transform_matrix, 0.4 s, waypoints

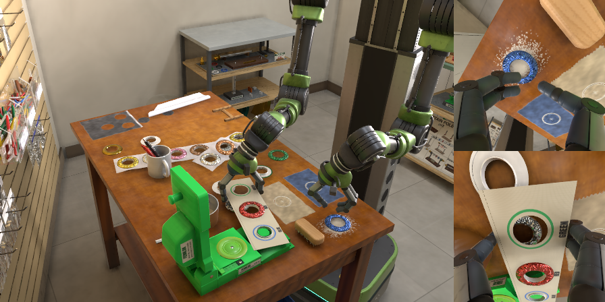R 586 -84 22, 3 1 -100, -86 51 -2, 86, tips 0 -53 145, 12 50 146, -12 50 146. L 479 168 47, -3 7 -100, 36 -93 -7, 24, tips 0 21 129, 12 -20 130, -12 -20 130. Base. Camera 1387 571 827, -63 -57 -53, -67 74 1
right matrix: -0.506 -0.862 0.033 0.586 -0.862 0.506 0.011 -0.084 -0.026 -0.023 -0.999 0.022; gripper: 0.086; thumb: 0.000 -0.053 0.145; index: 0.012 0.050 0.146; middle: -0.012 0.050 0.146
left matrix: 0.932 0.363 -0.026 0.479 0.364 -0.929 0.066 0.168 0.000 -0.071 -0.998 0.047; gripper: 0.024; thumb: 0.000 0.021 0.129; index: 0.012 -0.020 0.130; middle: -0.012 -0.020 0.130
base: 0.000 0.000 0.000

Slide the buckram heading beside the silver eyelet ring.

right matrix: -0.506 -0.862 0.033 0.587 -0.862 0.506 0.011 -0.085 -0.026 -0.023 -0.999 0.022; gripper: 0.122; thumb: 0.000 -0.071 0.145; index: 0.012 0.069 0.146; middle: -0.012 0.069 0.146
left matrix: 0.929 0.368 -0.027 0.479 0.369 -0.927 0.060 0.168 -0.003 -0.066 -0.998 0.047; index: 0.012 -0.019 0.130; middle: -0.012 -0.021 0.130
base: 0.000 0.001 0.001
